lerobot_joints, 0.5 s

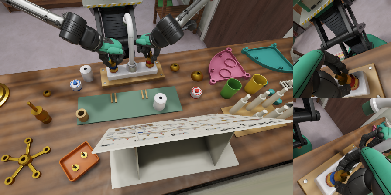R joints 103 42 -110 103 125 -56 -70, 411 -48 856, 0 -2 -100, -42 91 -2, 18, tips 13 30 124, 24 63 125, 6 63 124, -10 41 58, -21 41 52. L joints 93 37 -96 92 120 -92 -110, 408 104 858, 1 -1 -100, 95 30 0, 18, tips 15 -29 124, 24 -62 125, 6 -62 124, -10 -41 57, -21 -40 52. Torso joints 223. Base. Camera 887 -40 1335, -52 15 -84, 22 98 5
{"right_j1.pos": 103.1, "right_j2.pos": 41.5, "right_j3.pos": -109.6, "right_j4.pos": 103.3, "right_j5.pos": 124.7, "right_j6.pos": -55.6, "right_j7.pos": -69.5, "right_grip.pos": 18, "right_thumb_x.pos": 13.1, "right_thumb_y.pos": 30.4, "right_thumb_z.pos": 123.6, "right_index_x.pos": 24.0, "right_index_y.pos": 62.9, "right_index_z.pos": 125.1, "right_middle_x.pos": 6.0, "right_middle_y.pos": 63.1, "right_middle_z.pos": 123.8, "right_ring_x.pos": -9.6, "right_ring_y.pos": 40.7, "right_ring_z.pos": 57.7, "right_little_x.pos": -21.5, "right_little_y.pos": 40.8, "right_little_z.pos": 52.2, "left_j1.pos": 92.8, "left_j2.pos": 36.8, "left_j3.pos": -96.4, "left_j4.pos": 91.6, "left_j5.pos": 120.3, "left_j6.pos": -91.6, "left_j7.pos": -109.9, "left_grip.pos": 18, "left_thumb_x.pos": 15.2, "left_thumb_y.pos": -29.3, "left_thumb_z.pos": 123.9, "left_index_x.pos": 24.0, "left_index_y.pos": -62.1, "left_index_z.pos": 125.0, "left_middle_x.pos": 5.9, "left_middle_y.pos": -61.7, "left_middle_z.pos": 123.9, "left_ring_x.pos": -9.6, "left_ring_y.pos": -41.0, "left_ring_z.pos": 57.5, "left_little_x.pos": -21.4, "left_little_y.pos": -40.2, "left_little_z.pos": 52.0, "t1.pos": 223.4, "forward.pos": 0.0, "left.pos": 0.0, "turn_left.pos": 0.0}

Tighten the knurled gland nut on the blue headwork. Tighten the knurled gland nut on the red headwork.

{"right_j1.pos": 118.1, "right_j2.pos": 45.9, "right_j3.pos": -127.2, "right_j4.pos": 119.2, "right_j5.pos": 101.4, "right_j6.pos": -27.8, "right_j7.pos": -15.6, "right_grip.pos": 24, "right_thumb_x.pos": 12.6, "right_thumb_y.pos": 26.7, "right_thumb_z.pos": 123.7, "right_index_x.pos": 23.7, "right_index_y.pos": 65.6, "right_index_z.pos": 125.2, "right_middle_x.pos": 6.0, "right_middle_y.pos": 66.2, "right_middle_z.pos": 124.2, "right_ring_x.pos": -9.6, "right_ring_y.pos": 40.8, "right_ring_z.pos": 57.6, "right_little_x.pos": -21.6, "right_little_y.pos": 41.0, "right_little_z.pos": 53.0, "left_j1.pos": 95.9, "left_j2.pos": 26.4, "left_j3.pos": -101.0, "left_j4.pos": 88.9, "left_j5.pos": 112.4, "left_j6.pos": -105.6, "left_j7.pos": -137.7, "left_grip.pos": 25, "left_thumb_x.pos": 15.1, "left_thumb_y.pos": -25.9, "left_thumb_z.pos": 124.3, "left_index_x.pos": 23.9, "left_index_y.pos": -65.6, "left_index_z.pos": 125.3, "left_middle_x.pos": 5.9, "left_middle_y.pos": -65.5, "left_middle_z.pos": 124.0, "left_ring_x.pos": -9.7, "left_ring_y.pos": -40.9, "left_ring_z.pos": 58.7, "left_little_x.pos": -21.3, "left_little_y.pos": -39.9, "left_little_z.pos": 53.2, "t1.pos": 224.6, "forward.pos": 0.0, "left.pos": 0.0, "turn_left.pos": 0.0}
